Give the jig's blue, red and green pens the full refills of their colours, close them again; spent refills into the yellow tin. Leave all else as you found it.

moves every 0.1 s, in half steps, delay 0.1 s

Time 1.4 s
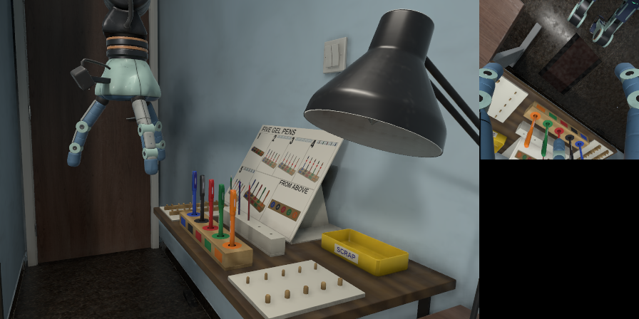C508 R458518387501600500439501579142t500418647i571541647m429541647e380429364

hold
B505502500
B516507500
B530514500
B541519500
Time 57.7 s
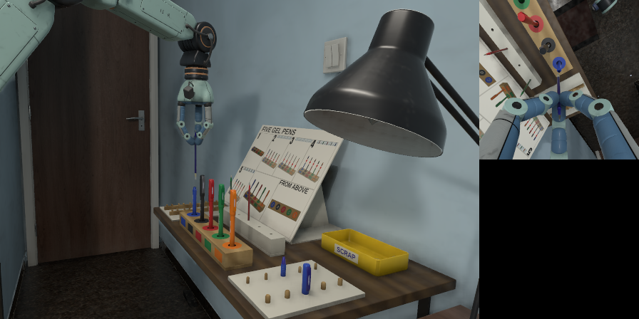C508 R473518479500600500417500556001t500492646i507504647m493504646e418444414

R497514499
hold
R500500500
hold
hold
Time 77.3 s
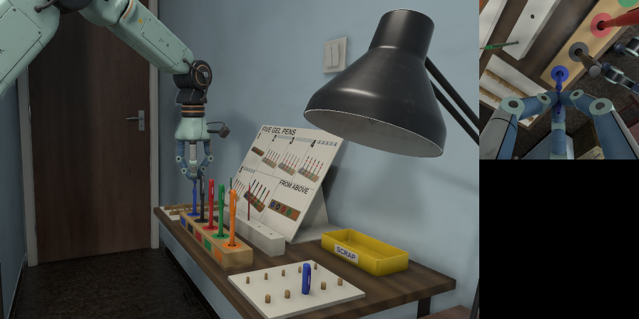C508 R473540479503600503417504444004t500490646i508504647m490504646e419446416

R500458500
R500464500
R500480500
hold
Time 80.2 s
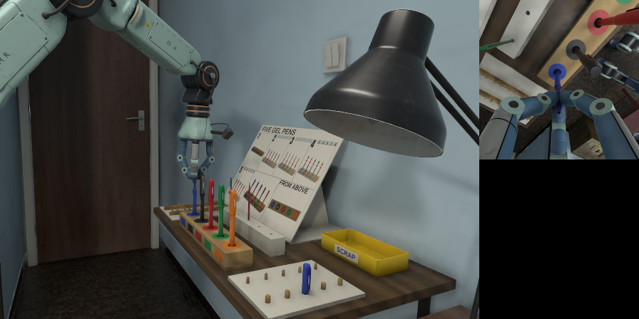C508 R473540479496600500417497444004t500490646i508505647m491505646e422449418

Rt499512494m514490491
Rt499512494
R500486500t499512493
R500468500t499512493
R501460502t499512493
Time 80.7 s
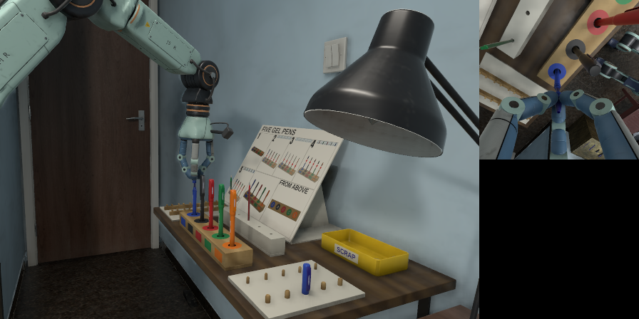C508 R473539479496600500417497444004t500490646i508505647m491505646e422448418

R500462500t499512493
R500474500t499512494
Rt499512494
Rt499512494
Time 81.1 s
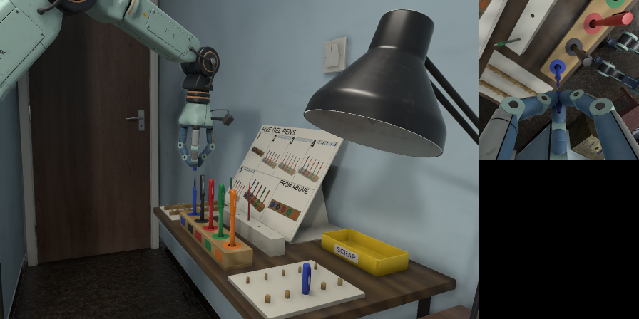C508 R473531479496600500417497444004t500490646i508505647m491505646e421447417

Rt499512493m515490490
Rt499512493
R500504500t499512493
R500508500t499512493
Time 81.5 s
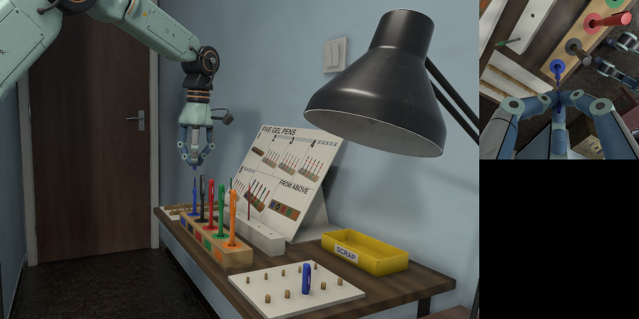C508 R473531479496600500417497444004t500490646i508505647m491505646e421447417

R500510500t499512494
R500512500t499512494
R502512499t499512494
R502512499499500503500t499512493
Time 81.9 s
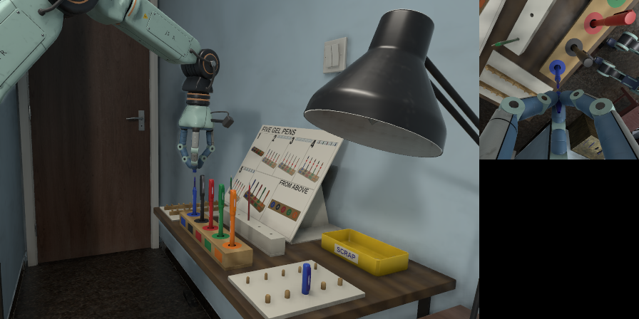C508 R473533479496600500417497444004t500490646i508505647m491505646e421447417

R500510500t499512493
R500510500t499512493
R500512500t498512494
R500512500t498512494
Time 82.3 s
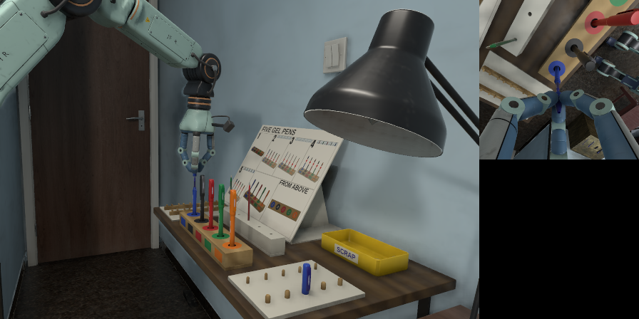C508 R473536479495600500417496444004t500490646i508505647m491505646e422448418

R500510500t498512494
R500510500t498512493
R500510500t498512493
R500512500t498512493
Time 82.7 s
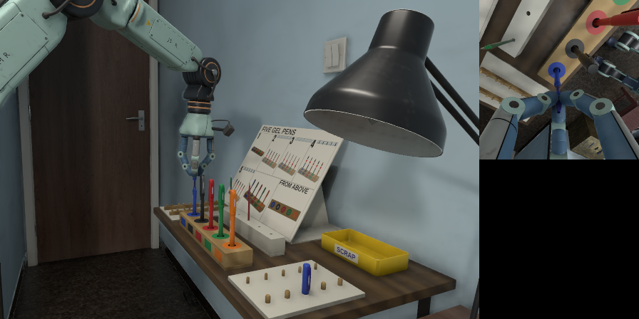C508 R473538479495600500417495444004t500490646i508505647m491505646e422449418

R500510500t498512494
R500506500t498512494
R500506500t498512494
R500506500t498512493
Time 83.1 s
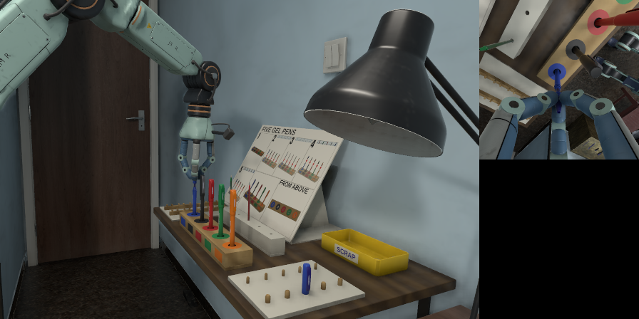C508 R473540479495600500417496444004t500490646i508505647m491505646e423449419

R500508500t498512493
R500510500t498512494
R500508500t498512494
R500506500t498512494
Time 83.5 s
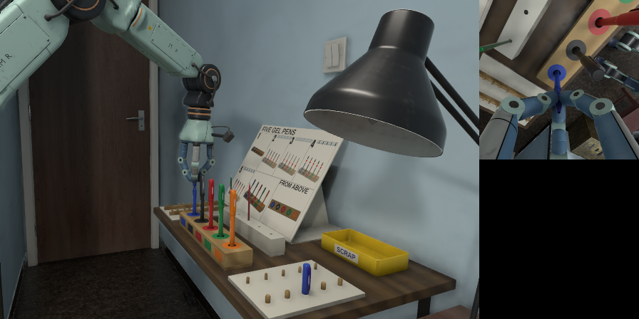C508 R473542479495600500417496444004t500490646i508505647m491505646e423450419

R500506500t498512493
R500506500t498512494
R500506500t498512493
R500500500t498511494
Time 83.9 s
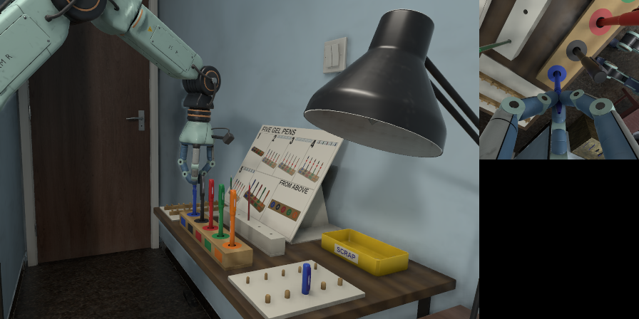C508 R473543479495600500417496444004t500490646i508505647m491505646e423450419

Rt498511494
Rt498511494m514490490
Rt498511494
Rt498511494i489493493
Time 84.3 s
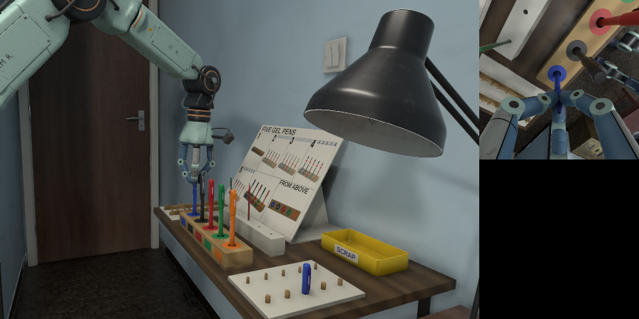C508 R473543479495600500417496444004t500490646i508505647m491505646e423450419

Rt498511494
R500502500500526500500t498511494
R500502500500570500500t498511494
R500502500498600501500t498511494
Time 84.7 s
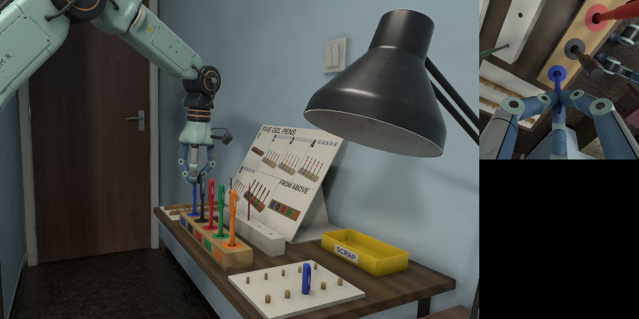C508 R473543479495600501409496458004t500490646i508505647m491505646e423450419

R500502500498610501500t498512494
R500500500498586501500t498512494
R500500500500540500500t498511494
Rt498512493
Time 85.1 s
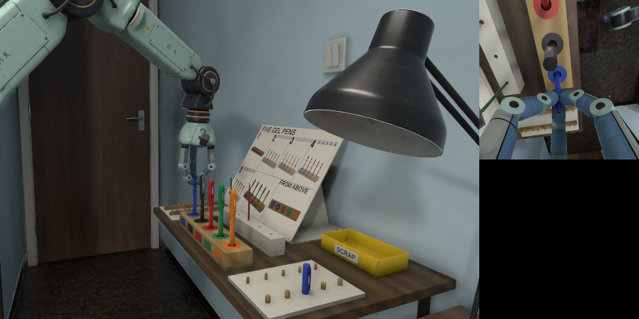C508 R473544479496600504403495525004t500490646i508505647m491505646e423449418

Rt498512493m515490490
Rt498512494
R500500500499524503500t498511494m514491491
R500500500499568503500t498511494
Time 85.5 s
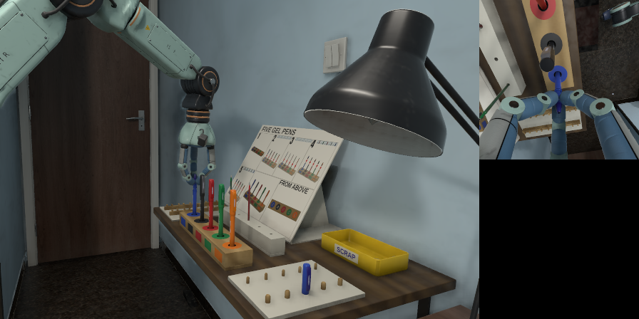C508 R473544479496600504404495528004t500490646i508505647m491505646e422449418

R502500499498596501500t498511494i490494494
R500500500498608501500t498511495
R500500500498608501500t498511494m513491491
R500500500498606501500t499511494m513490491
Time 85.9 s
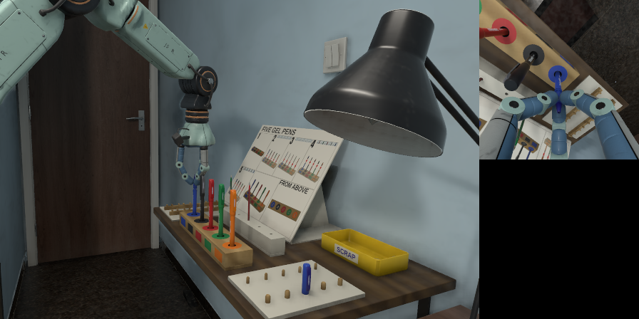C508 R473544479498600506447494585004t500490646i508505647m491505646e422448417

R500500500498606501500t499511494
R500500500500606500500t499510495
R500500500500608500500t499510495
R500500500499606503500t499510495
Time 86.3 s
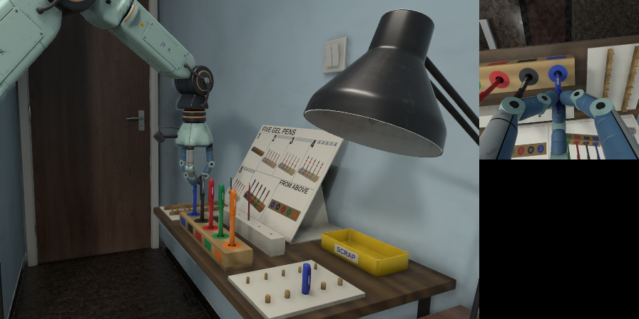C508 R474544479502600506525494597004t500490646i508505647m491505646e420447416

R500500500499608503500t499511494
R500500500498608501500t499511494
R500500500498608501500t499510495
R500500500498608501500t499510495
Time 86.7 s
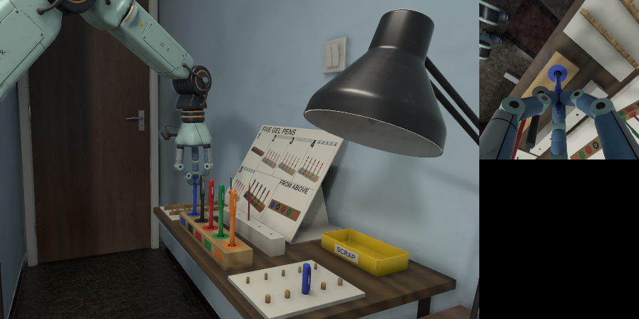C508 R474544479504600502588495546004t500490646i508505647m491505646e420447417

R500500500498606501500t499510495
R500500500498608501500t499511494
R500500500498608501500t499511494
R500500500500608500500t499510494
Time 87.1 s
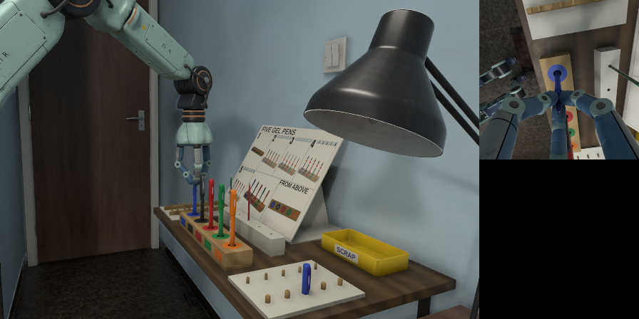C508 R474544479503600498591496458004t500490646i508505647m491505646e421449419

R500500500500608500500t499510495m513491492
R500500500499608503500t499510495
R500500500499608503500t499511494m513491491
R500500500498608501500t499511494m514490490
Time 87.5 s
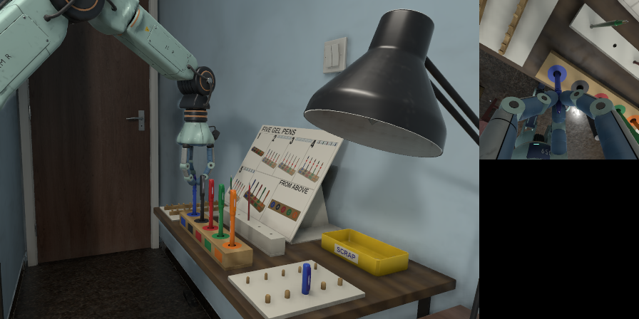C508 R474544479500600497540497408004t500490646i508505647m491505646e422449420

R500500500498608501500t499511495
R500500500498608501500t499511495m513491492
R500500500498582501500t499510495
R500500500500538500500t499510494
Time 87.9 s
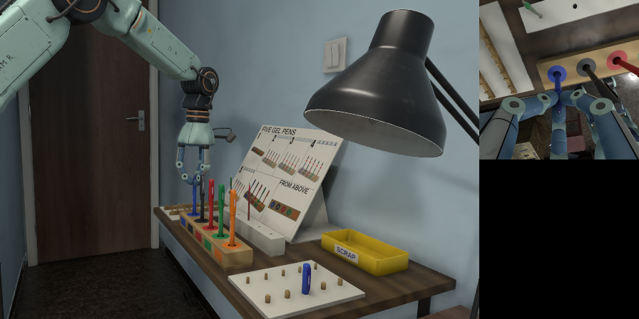C508 R473544479496600498458496409004t500490646i508505647m491505646e423450420

R500500500500510500500t499511494m514490491
Rt499511494
R500500500500500500500t499510495
Rt499510495m513491492
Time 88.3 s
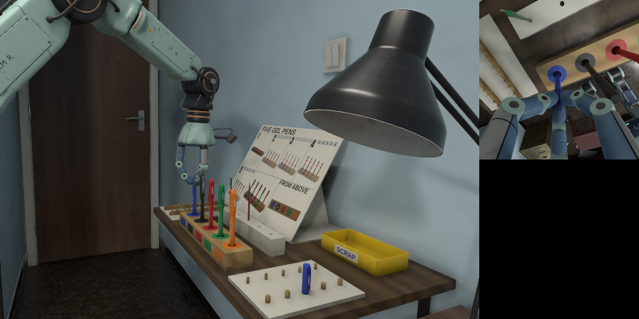C508 R473544479496600498453496412004t500490646i508505647m491505646e423450420

Rt499505497i495497497m507495496
Rt500501500i499500500m501500500
Rt500498500i502501500m498501500
Rt500496500i504502500m496502500
hold
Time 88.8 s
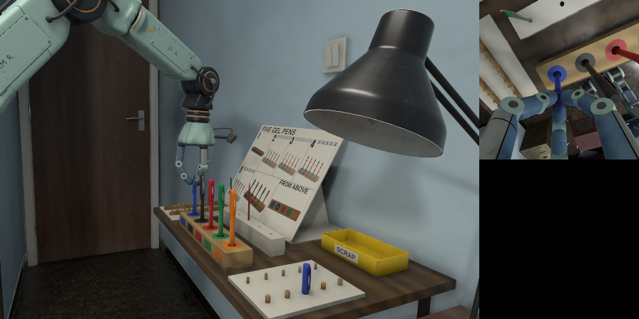C508 R473544479496600498453497412008t500488646i510506647m489506647e423450420

hold
Ri502501500
Rt500499500m499501500
R500500500502476499500
R500500500504432500500
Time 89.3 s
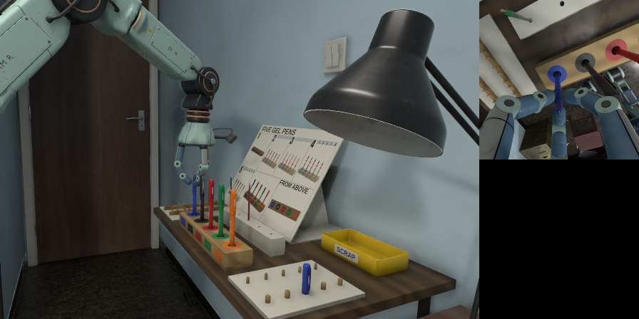C508 R473544479496600498453496412014t500485646i513508647m487507647e423450420

R500500500504402500500
R500500500503392498500
R500500500505392497500
R500500500503394498500
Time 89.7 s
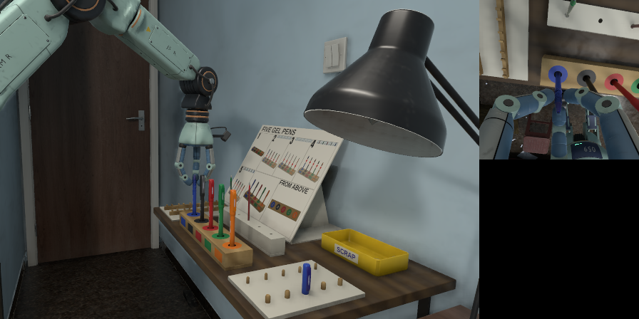C508 R474544479499600499517499402015t500485646i513508647m486508647e422449419

R500498500503392498500
R500500500502392499500
R500500500500390500500
R500500500501392502500
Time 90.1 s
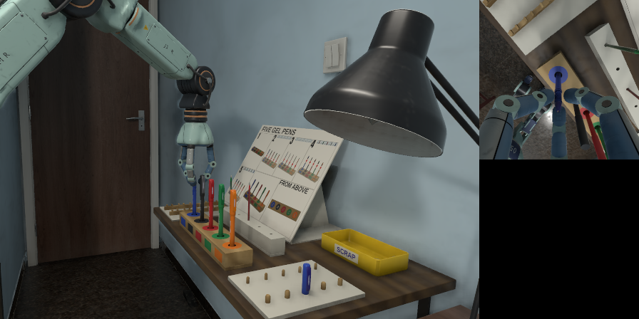C508 R474544479501600500584500445015t500485646i513508647m486508647e422448419

R500500500501392502500
R500500500500392500500
R500500500500392500500
R500500500500390500500
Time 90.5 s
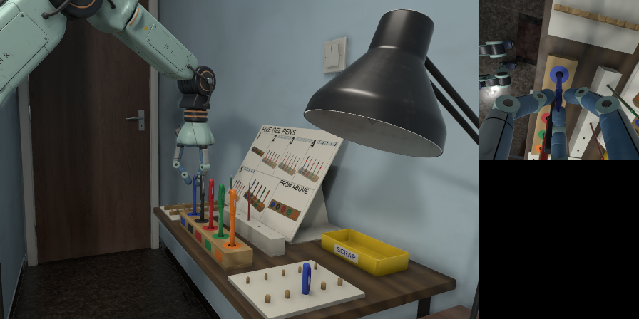C508 R474544479500600500597500524015t500485646i513508647m486508647e422449419

R500500500501392502500
R500500500501394502500
R500500500502392499500
R500500500502392499500
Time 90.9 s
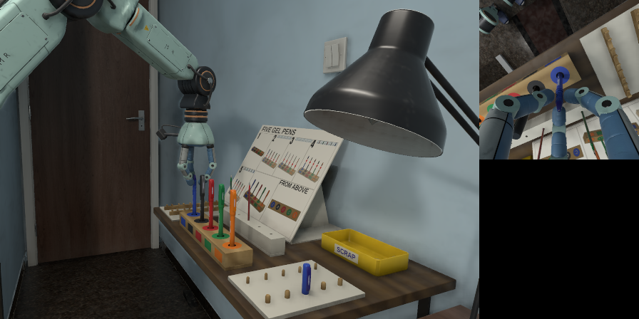C508 R473544479500600500548500588015t500485646i513508647m486508647e422449419

R500500500500390500500
R500500500500390500500
R500500500500392500500
R500500500500394500500
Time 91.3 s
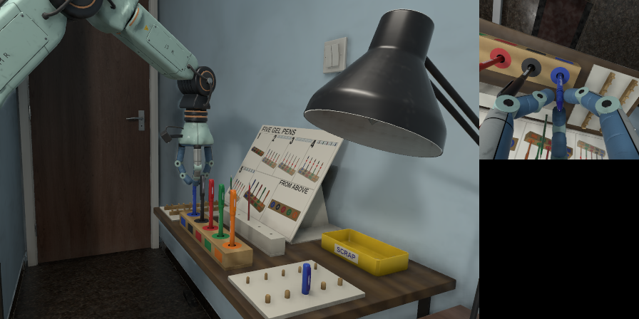C508 R474544479500600500467500594015t500485646i513508647m486508647e422449419

R500500500500394500500
R500500500500392500500
R500500500503392501500
R500500500503392501500
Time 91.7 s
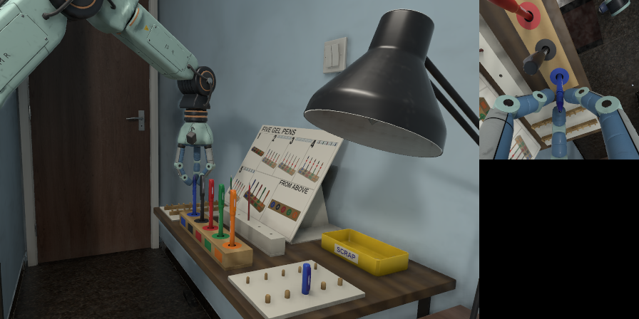C508 R474544479500600499408500540015t500485646i513508647m486508647e422449419

R500500500500390500500
R500500500500390500500
R500500500500416500500t500504501i495497500m505497500
R500500500502460499500
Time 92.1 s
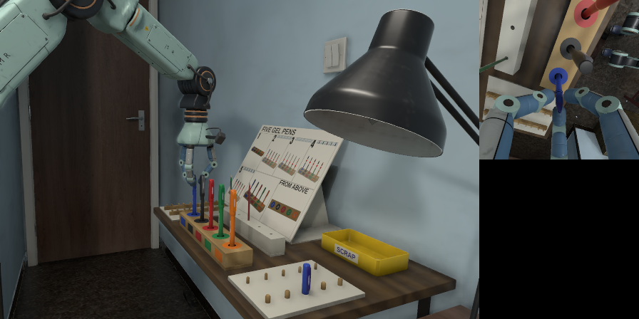C508 R473544479500600500409499459015t500485646i513508647m486508647e422449419

R500500500t500505500i495497500m505497500
R500500500500500500500t500506500i495497500
Rt500504499i499499499m501500499
Rt500504498i493496496m507496496
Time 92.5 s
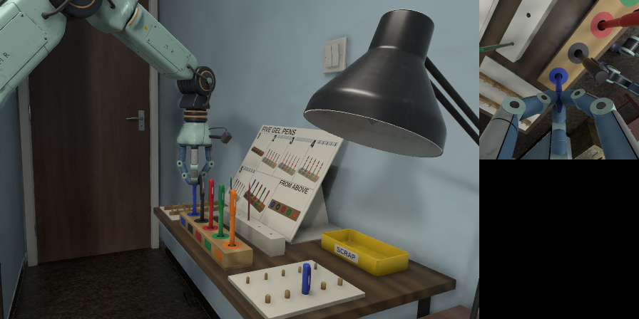C508 R474544479500600500417500444007t500489647i509505648m489506648e422449419

Rt500507495i489494493m512493493
Ri489494493m512493493
R500500500500524500500
R500500500500568500500
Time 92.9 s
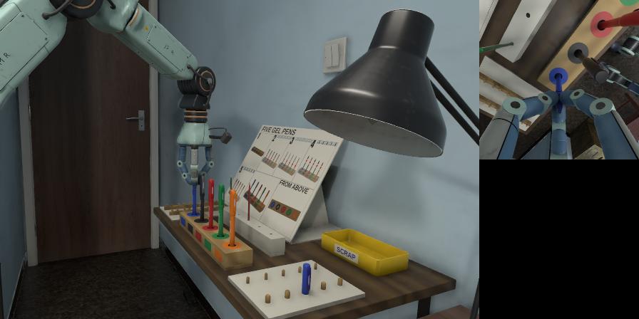C508 R473544479500600500417500444004t500490646i509505647m490505647e422449419

R500498500500600500500
R500498500498608501500t500508496i488495493m512494493
R500500500498606501500t500509495i487494492m513493492
R500500500499608498500t500510494i485494491m515492491
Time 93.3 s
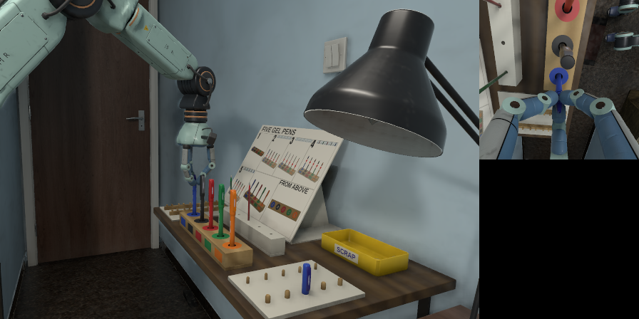C508 R473544479500600500400500506004t500490646i509504646m490505647e422449419

R500498500499608498500t500510495
R500498500500608500500
R502498499500608500500m514491491
R502498499498610501500
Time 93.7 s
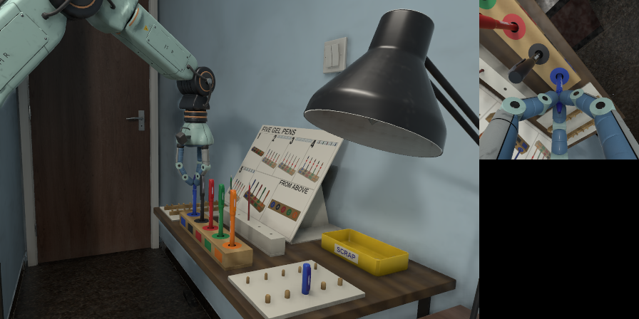C508 R473544479500600500436500577004t500491646i508504646m491506647e422449419

R500498500498608501500
R500498500500608500500
R500498500500608500500
R500500500500606500500
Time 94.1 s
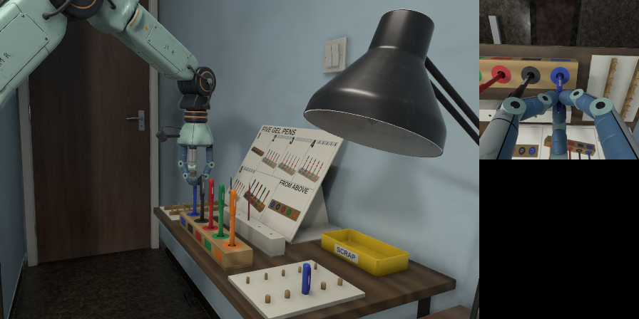C508 R473544479500600500515500599004t500491646i508504646m491506647e422449419

R500500500500608500500
R499498498498608501500
R501498497498608501500i485495491
R502500499499608498500
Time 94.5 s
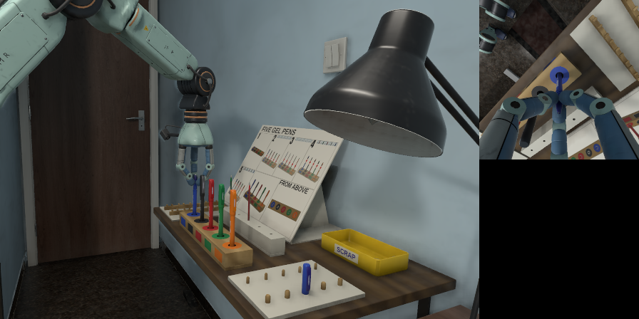C508 R473544479500600500582500557004t500491646i508504646m491506647e422449419

R500498500499608498500
R500498500500610500500
R500498500500610500500
R499498498500608500500i485496492m514491491
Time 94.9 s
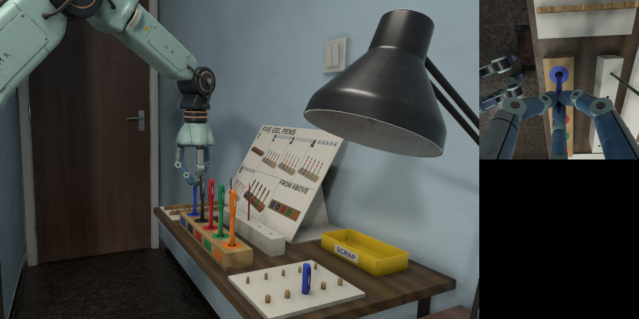C508 R474544479500600500597500478004t500491646i508504646m491505647e422449419

R500498500500608500500
R500498500498608501500
R500500500498608501500
R500500500499608498500
